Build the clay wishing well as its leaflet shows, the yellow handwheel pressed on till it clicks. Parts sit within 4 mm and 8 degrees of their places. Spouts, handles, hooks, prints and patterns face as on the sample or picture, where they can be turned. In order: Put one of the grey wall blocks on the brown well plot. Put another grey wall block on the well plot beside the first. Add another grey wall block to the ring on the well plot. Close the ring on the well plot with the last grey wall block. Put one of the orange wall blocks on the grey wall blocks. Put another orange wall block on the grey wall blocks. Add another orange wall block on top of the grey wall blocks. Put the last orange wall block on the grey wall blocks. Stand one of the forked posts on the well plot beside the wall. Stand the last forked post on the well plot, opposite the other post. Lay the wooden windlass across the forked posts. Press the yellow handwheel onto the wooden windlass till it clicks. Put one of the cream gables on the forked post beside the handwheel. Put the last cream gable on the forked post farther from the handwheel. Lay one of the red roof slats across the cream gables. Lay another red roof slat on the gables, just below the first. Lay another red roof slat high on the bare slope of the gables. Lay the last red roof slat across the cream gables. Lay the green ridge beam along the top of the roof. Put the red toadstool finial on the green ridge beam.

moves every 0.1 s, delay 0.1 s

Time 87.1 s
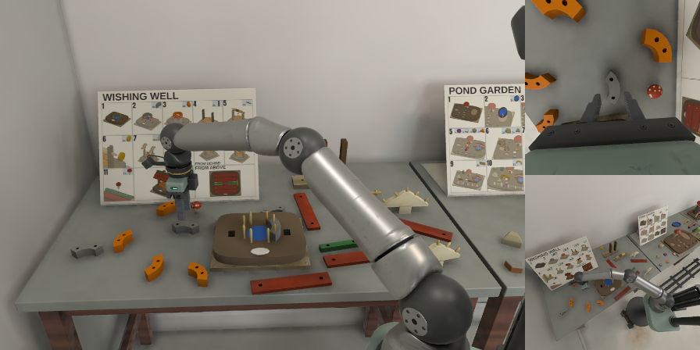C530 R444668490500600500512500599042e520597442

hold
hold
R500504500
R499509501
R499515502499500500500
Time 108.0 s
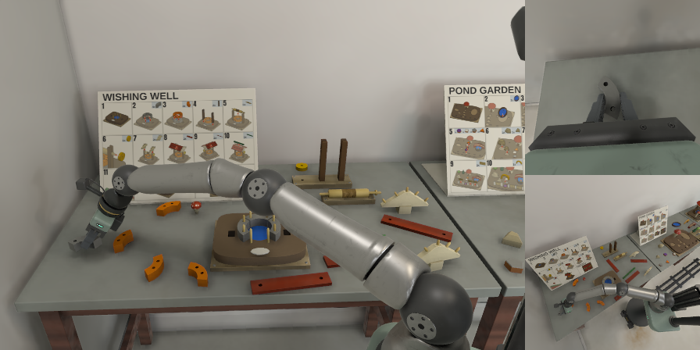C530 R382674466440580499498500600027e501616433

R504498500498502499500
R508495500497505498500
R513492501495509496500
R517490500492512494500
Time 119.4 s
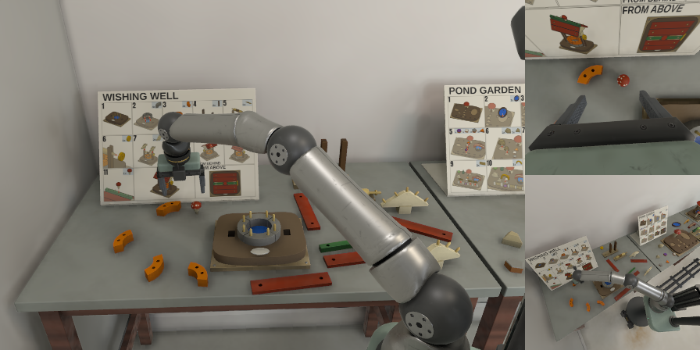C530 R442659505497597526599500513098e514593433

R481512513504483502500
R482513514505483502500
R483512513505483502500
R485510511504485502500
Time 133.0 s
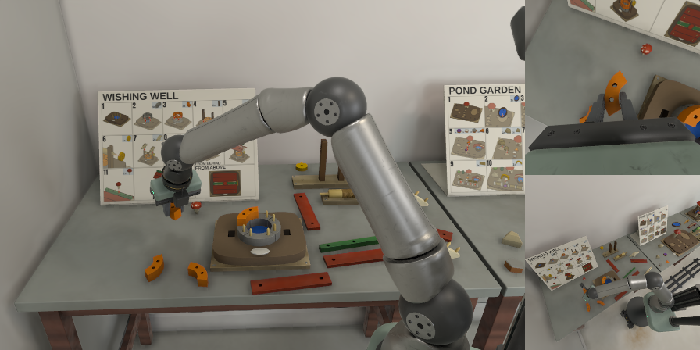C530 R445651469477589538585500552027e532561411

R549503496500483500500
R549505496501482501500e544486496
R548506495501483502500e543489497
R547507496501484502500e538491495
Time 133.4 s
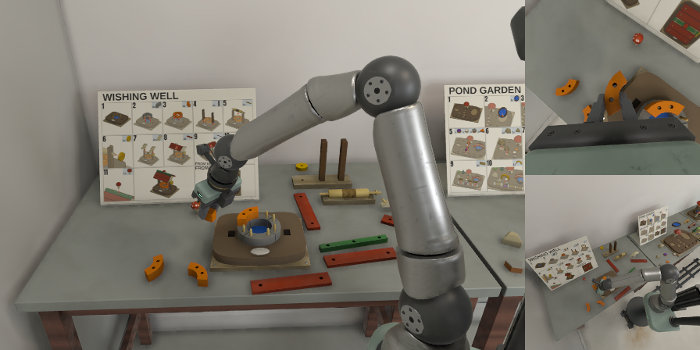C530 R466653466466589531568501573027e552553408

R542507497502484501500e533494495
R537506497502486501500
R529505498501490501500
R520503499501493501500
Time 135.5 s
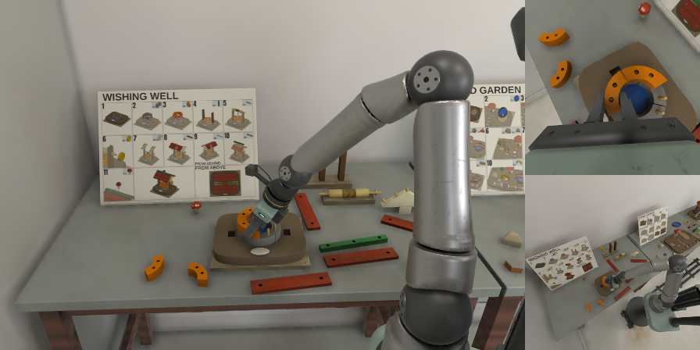C530 R491665464454586521543500590027e572552412

R500500500
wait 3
R500500500500500500511
hold
hold
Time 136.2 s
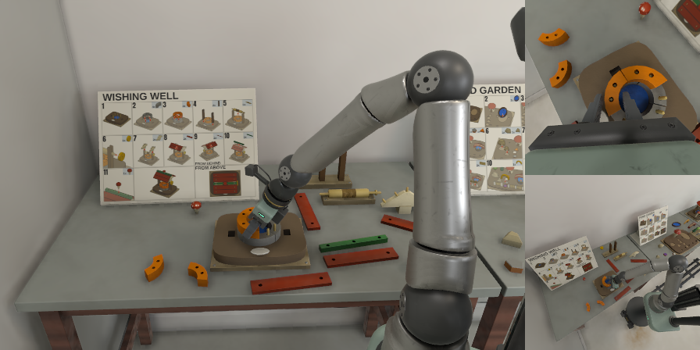C530 R491665463454586521543500590038e572552412

hold
R500498500
R500493500
R500485500
R500475500499500499500
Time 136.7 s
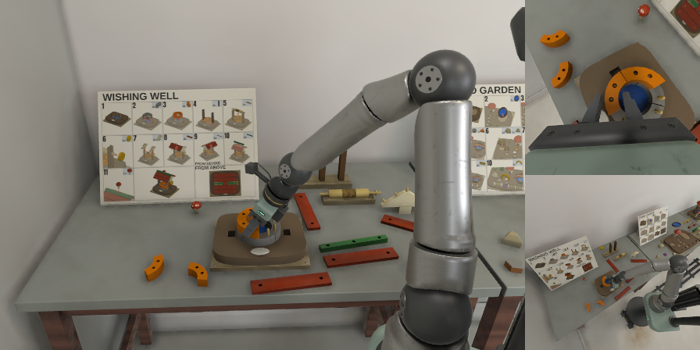C530 R491662463454586521543500590038e572552411

R499472499499501498504
R494478496498501496500
R486486491496502493500
R475493486494503490500e479502505
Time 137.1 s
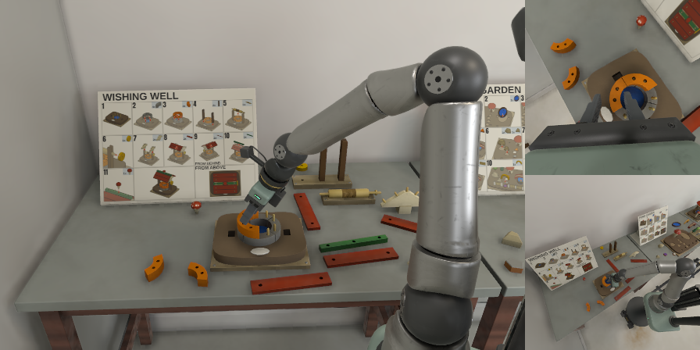C530 R489652462459589519544501590042e572549403

R467499480492504487500e473507516
R462506478492505486500e466513524
R460513477492506485500
R463521478492506486500
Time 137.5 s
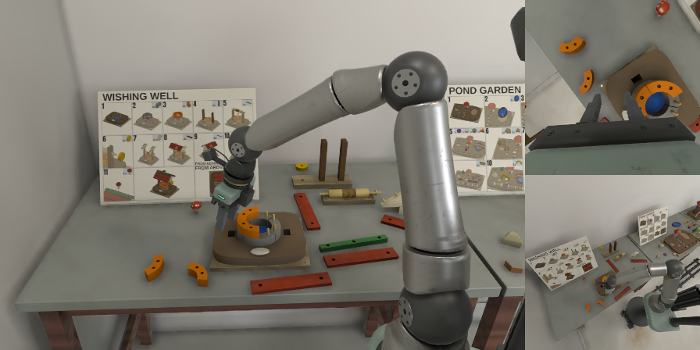C530 R474653454478597510550502586042e560552409

R467528480494504488500
R473529483495503490500
R480526487496503492500
R488518492498502495500
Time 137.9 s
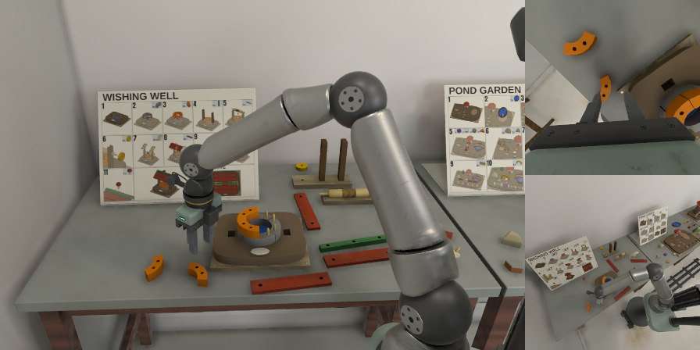C530 R460664446497600502556500583042e541563421

R493510496499501498500
R497504498
hold
hold
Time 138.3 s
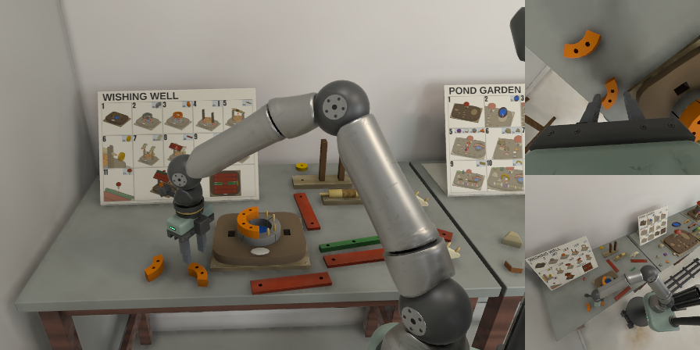C530 R458669444500600500558500582042e535567423

hold
R500504501
R500508501
R499515500
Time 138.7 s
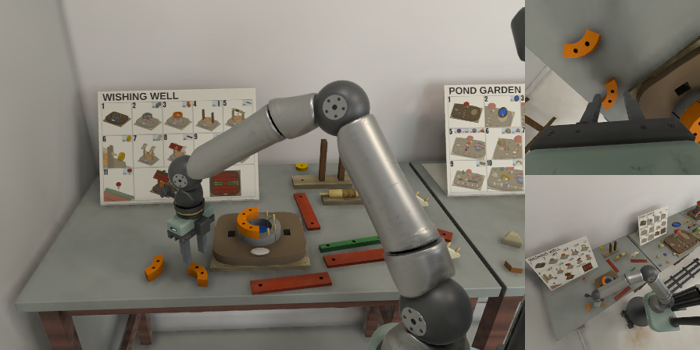C530 R458670444500600500558500582042e535567423

R500520500
R500521500499499500500
R500518500
R500513500
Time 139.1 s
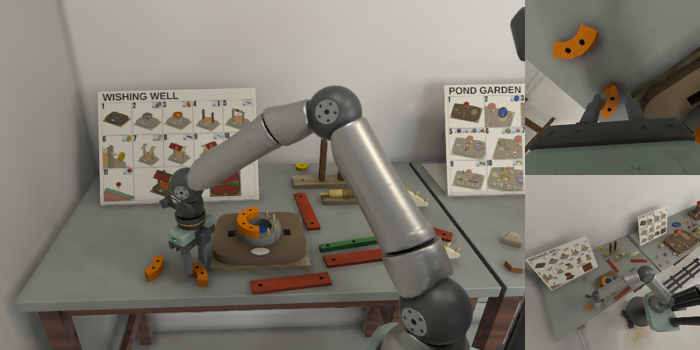C530 R457678444500600499557500582042e532570426

R500508500
R500504500
hold
hold
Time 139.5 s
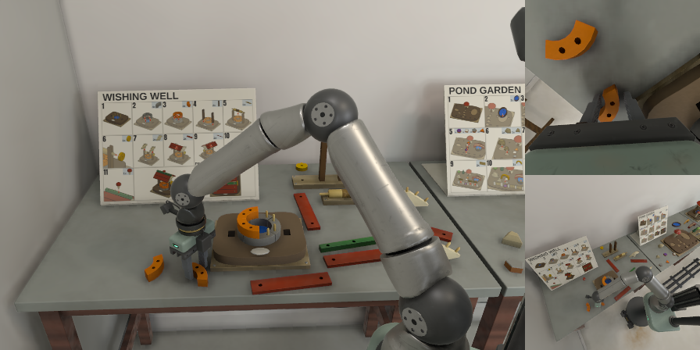C530 R457681444500600499557501582042e531572427

R500500500500500500471
hold
hold
hold
R500496500
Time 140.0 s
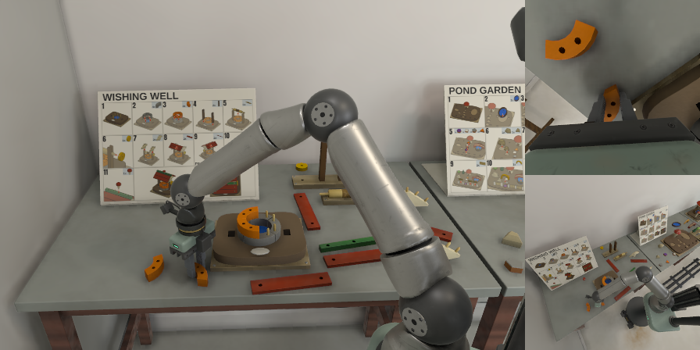C530 R457681444500600499557500582025e531572427

R500491500
R500487500e506495499
R500485500e507495498
R501488500e505496498
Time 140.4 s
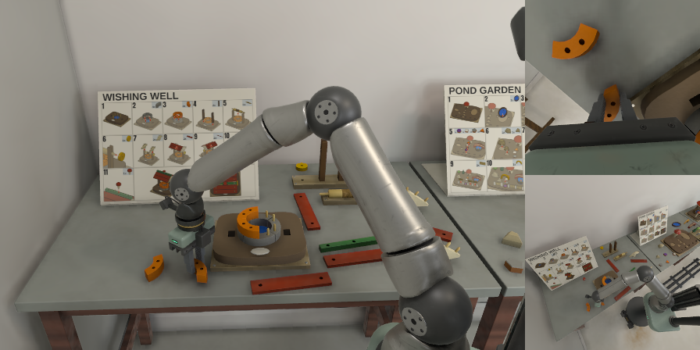C530 R457677444500600499557500582025e532571426

R500495499
hold
hold
hold
R503495502
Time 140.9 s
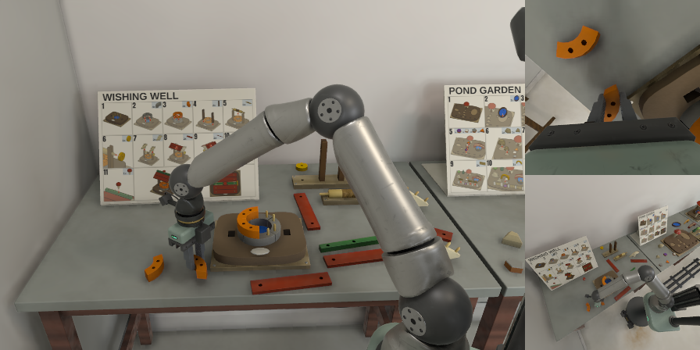C530 R457675444500600499557500582025e533570426

R506490506
R512481511500499500500
R517473516500498500500
R522468519500497500500
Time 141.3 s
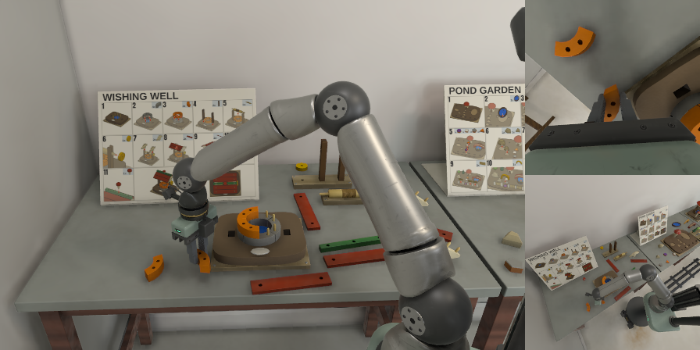C530 R460670447500600500556500583025e537568425

R525466522501497500500
R529469527501497500500
R532475529500496500500
R535486532500496500500e525495503
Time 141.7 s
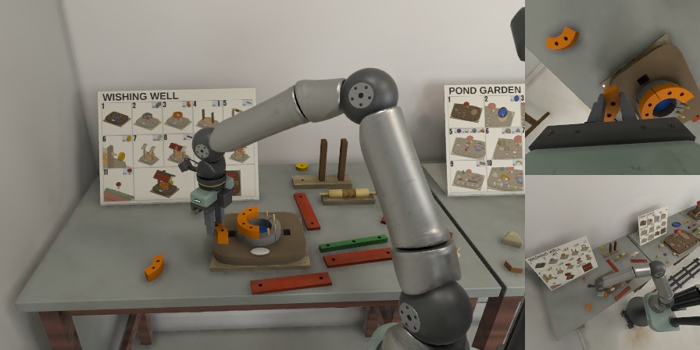C530 R472656457500600501553500585025e547561422

R537496533500496500500
R537503534500496500500
R536508533500496500500
R533510530501496500500
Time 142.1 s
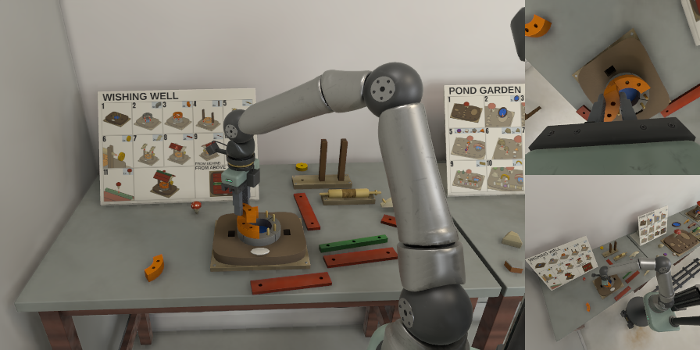C530 R488653471499600500547500588025e558560423

R528509526501496500500
R519506518
R511504511500499500500
R505502504
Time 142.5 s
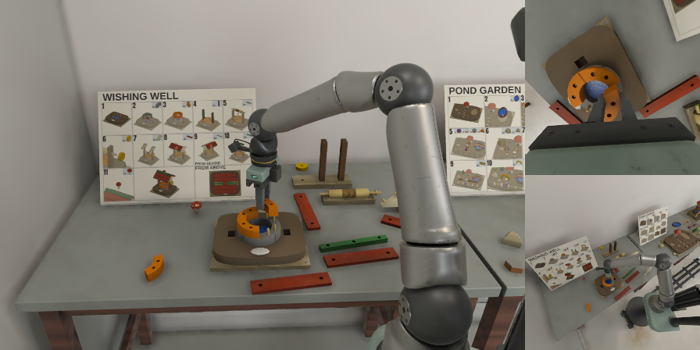C530 R500657482499600501542500591025e563561427

hold
R500500500
hold
R500500500
R500502500499499499500
R500505501498497499500
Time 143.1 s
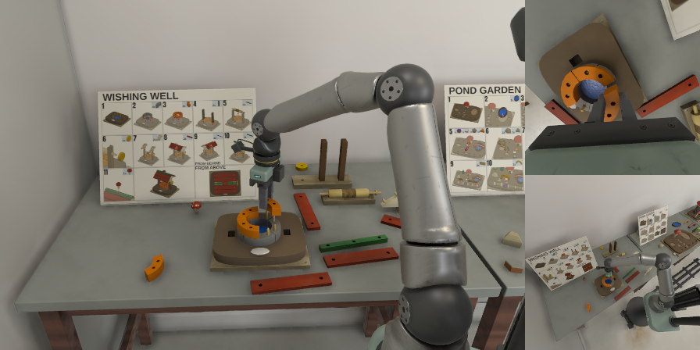C530 R502657483499600501542500591025e564561427

R500507501
R500507500
R499509499
R499511500
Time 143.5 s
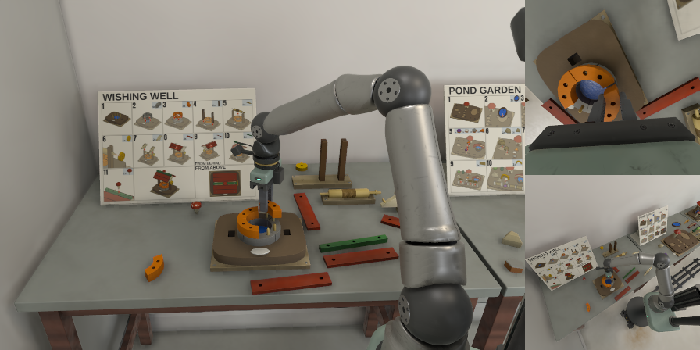C530 R502660483500600499539501592025e563563429

R500512500
R500510500
R500506500
hold
